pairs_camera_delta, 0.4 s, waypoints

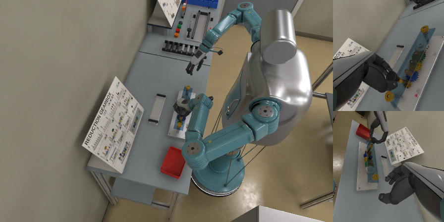R 169 -242 1389, -5 56 82, -80 47 -37, 40, tips 15 19 124, 21 75 125, 4 75 125. L 87 7 1262, -6 57 82, 79 53 -31, 28, tips 15 -24 124, 21 -68 125, 4 -66 125. Base. Camera 1180, 5 -56 -82

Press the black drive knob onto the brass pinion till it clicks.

R: position x=+0 y=+1 z=-1 grip=-1 thumb thumb_x=+0 thumb_y=+0 thumb_z=+0 index index_x=+0 index_y=+0 index_z=+0 middle middle_x=+0 middle_y=+0 middle_z=+0 | L: position x=+0 y=+4 z=+7 rotation rx=+0.4 ry=+0.4 rz=+0.4 grip=-14 thumb thumb_x=+1 thumb_y=-10 thumb_z=-2 index index_x=+0 index_y=+6 index_z=-1 middle middle_x=+1 middle_y=+4 middle_z=-1
